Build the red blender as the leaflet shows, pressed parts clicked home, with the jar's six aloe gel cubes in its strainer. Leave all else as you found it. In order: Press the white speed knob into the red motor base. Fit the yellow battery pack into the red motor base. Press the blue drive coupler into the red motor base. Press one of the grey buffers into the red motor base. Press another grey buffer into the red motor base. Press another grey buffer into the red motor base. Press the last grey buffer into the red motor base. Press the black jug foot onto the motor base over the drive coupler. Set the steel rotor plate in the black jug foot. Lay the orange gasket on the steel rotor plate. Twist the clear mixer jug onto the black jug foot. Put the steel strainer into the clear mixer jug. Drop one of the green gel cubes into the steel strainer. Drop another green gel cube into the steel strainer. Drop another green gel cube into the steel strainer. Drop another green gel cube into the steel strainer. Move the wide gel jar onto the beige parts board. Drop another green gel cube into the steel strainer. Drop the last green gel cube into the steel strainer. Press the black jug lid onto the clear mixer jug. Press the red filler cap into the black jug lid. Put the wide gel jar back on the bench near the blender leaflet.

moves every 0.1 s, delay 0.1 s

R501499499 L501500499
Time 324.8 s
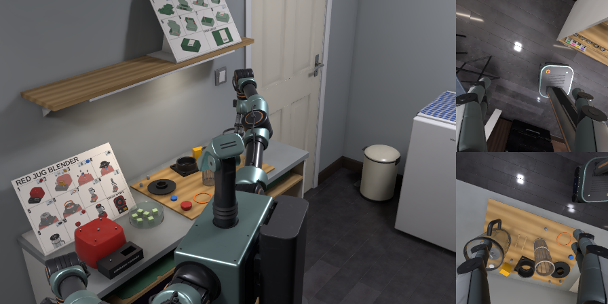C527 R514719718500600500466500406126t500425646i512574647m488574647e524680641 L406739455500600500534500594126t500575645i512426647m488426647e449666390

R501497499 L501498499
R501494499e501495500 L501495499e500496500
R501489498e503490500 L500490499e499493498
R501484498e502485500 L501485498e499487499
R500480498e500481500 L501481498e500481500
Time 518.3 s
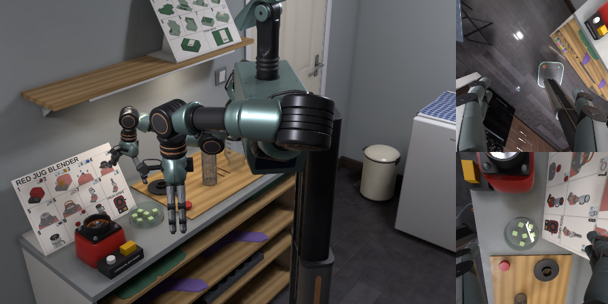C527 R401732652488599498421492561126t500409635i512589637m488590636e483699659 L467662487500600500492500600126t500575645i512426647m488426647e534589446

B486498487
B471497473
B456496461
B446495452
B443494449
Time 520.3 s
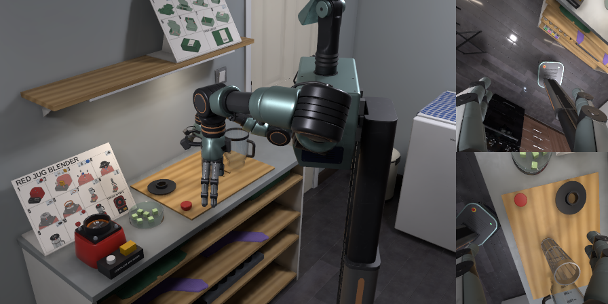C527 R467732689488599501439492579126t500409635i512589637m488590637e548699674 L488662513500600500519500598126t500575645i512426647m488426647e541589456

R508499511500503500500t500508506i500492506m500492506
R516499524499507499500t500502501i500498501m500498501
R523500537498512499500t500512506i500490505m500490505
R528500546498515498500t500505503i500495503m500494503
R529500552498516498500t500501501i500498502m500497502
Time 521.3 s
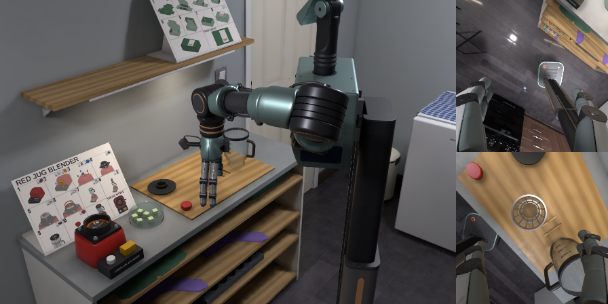C527 R488733728494600500478498598126t500419642i512579644m488580643e565683701 L488662513500600500519500598126t500575645i512426647m488426647e541589455

R530500551499517497500t500498499i500503499
R528500551500516498500i500506498
R526500547500515498500
R525500543500514498500
R520500532500511498500
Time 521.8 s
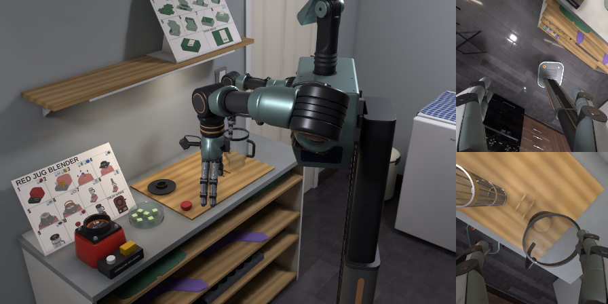C527 R503734757499600499510501600126t500420643i512579644m488579644e567671709 L488662513500600500519500598126t500575645i512426647m488426647e541589455

R514499522501507499500
R507498510501503499500
hold
hold
hold
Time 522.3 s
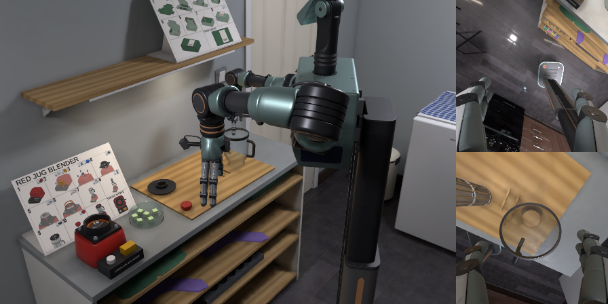C527 R507734764500600500516500599126t500420642i512579644m488579644e565670710 L488662513500600500519500598126t500575645i512426647m488426647e541589455

hold
hold
R501499498
R501498497
R501498498
hold
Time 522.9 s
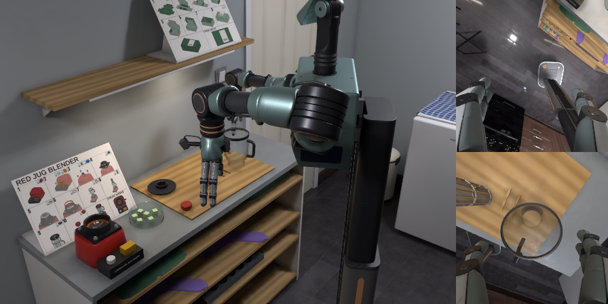C527 R507734763501600500516500599126t500420642i512579644m488579644e565670710 L488662513500600500519500598126t500575645i512426647m488426647e541589455

hold
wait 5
R501507499500500501500
R501515498
R501519498
R500519499
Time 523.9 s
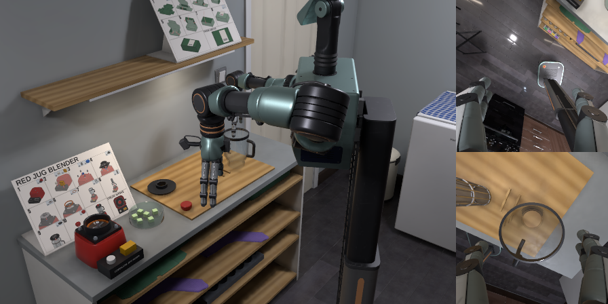C527 R507737763500600500516500599126t500420642i512579644m488579644e565671709 L488662513500600500519500598126t500575645i512426647m488426647e541589455

R501518499501500500500
R501516499
R502509499
hold
hold
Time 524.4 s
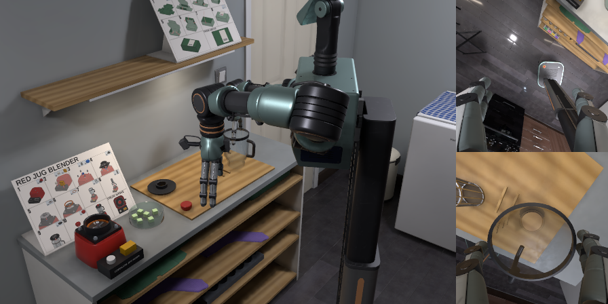C527 R506746763500600500516500599126t500420642i512579644m488579644e562674707 L488662513500600500519500598126t500575645i512426647m488426647e541589455

hold
Rt500506503i500495502m500492502
hold
Ri500496502m500495502
Ri500497501m500495501
Rt500502501i500493501m500493501
